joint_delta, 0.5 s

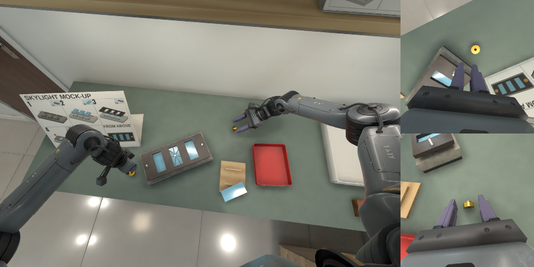R joints 60 52 -105 60 -24 44 -148, 507 -336 47, 14 72 -68, 98 -19 0, 50. L joints 61 36 -78 90 -84 -23 81, 468 196 118, 0 0 -100, 86 52 0, 18. Torso joints 534. Base. Camera 215 -21 844, 37 -14 -92, -36 -93 0

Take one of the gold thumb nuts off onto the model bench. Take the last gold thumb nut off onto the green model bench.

R436475542411562623503500 B500500500
